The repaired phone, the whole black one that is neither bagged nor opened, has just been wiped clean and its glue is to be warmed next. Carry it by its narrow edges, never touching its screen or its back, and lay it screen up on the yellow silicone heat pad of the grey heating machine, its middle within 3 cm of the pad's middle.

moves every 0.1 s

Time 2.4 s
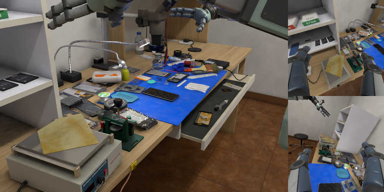C525 R542551536430507429432464564126t500425646i512574647m488574647e597544558 L468529403442550564579516559126t500575645i512426647m488426647e527506368

R500499500 L500499500
R500502500 L500502500
R500509500e500510500 L500509500e500510500
R500518500e500518500 L500518500e501518501
R500523500e500524500 L500523500e500524500
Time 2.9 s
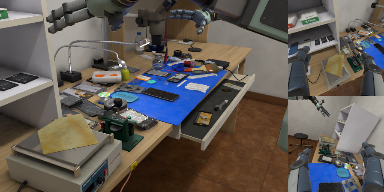C525 R542554536430507429432464564126t500425646i512574647m488574647e597547558 L468532402442550564579516559126t500575645i512426647m488426647e527509368

R500520500e500521500 L500520500e500521500
R500513500 L500513500
hold
hold
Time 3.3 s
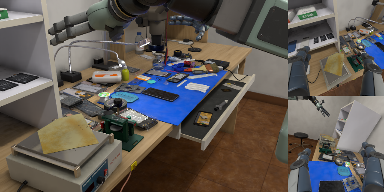C525 R542559536430507429432464564126t500425646i512574647m488574647e597553558 L468537402442550564579516559126t500575645i512426647m488426647e527515368

hold
hold
R499503500500502498500t500502500i500498500m500498500
R498506500500505496500t500512500i500488500m500488500
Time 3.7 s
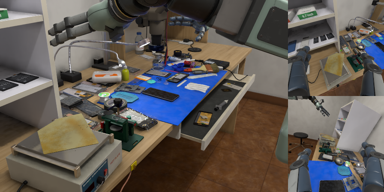C525 R542560536429508430432465564126t500426646i512572647m488572647e597553557 L468537402442550564579516559126t500575645i512426647m488426647e527515368

R497512499500510493500
R496516499500513491500t500510499i500489499m500489499
R495520499499516489500t500507499i500490499m500490499
R494523499499518488500t500506500i500496500m500496500
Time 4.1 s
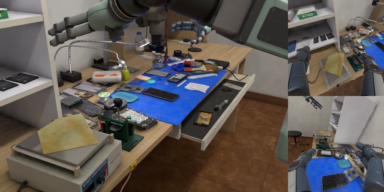C525 R540566536420516441440472575100t500440645i512557646m488557646e601554551 L468537402442550564579516559126t500575645i512426647m488426647e527515368

R493524499500519487500t500506500i500495500m500495500
R494525499500519487500t500499501
R494524499500519487500t500505502i500489501m500489501
R494525499500519488500t500502500i500499500m500499500
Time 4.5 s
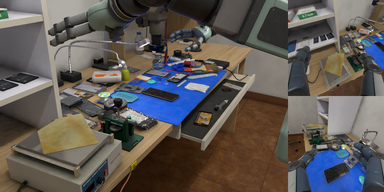C525 R538575536413528460454481587090t500443647i512551647m488551647e604555540 L468537402442550564579516559126t500575645i512426647m488426647e527515368

R493525498500520488500t500504500i500497500m500497500
R493525499500520488500t500501499i500503500m500503500
R492525498499520488500t500500499i500502500m500502500
R492526499499520489500
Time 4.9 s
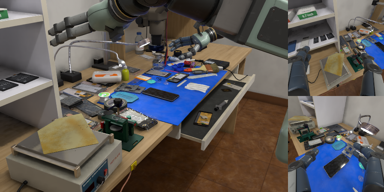C525 R535584536411541481473487595089t500446646i512552647m488552647e604556529 L468537402442550564579516559126t500575645i512426647m488426647e527515368

R491526499500520489500
R490527500500521490500
R488527501501521491500
R487528502501522493500
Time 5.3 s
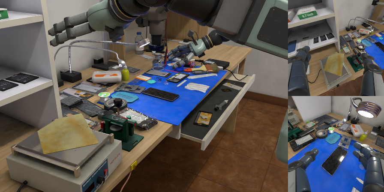C525 R531594537414551503496488599090t500445645i512553647m488553647e601558518 L468537402442550564579516559126t500575645i512426647m488426647e527515368

R486529503502522495500
R485530502502523497500
R486530500503523499500
R488530498504522502500
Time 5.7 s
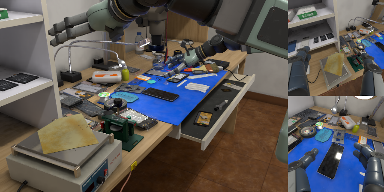C525 R527605538420553527522486596090t500445645i512553647m488553647e595564508 L468537402442550564579516559126t500575645i512426647m488426647e527515368

R492528496505520505500
R494527494505518507500
R495525494505515510500
R495525496505512512500
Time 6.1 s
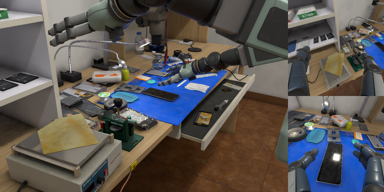C525 R524614536423544546543483589090t500445645i512553647m488553647e591575497 L468537402442550564579516559126t500575645i512426647m488426647e527515368

R496524499505509513500
R496522500505507514500
R497518500504504512500
R498514499503503510500
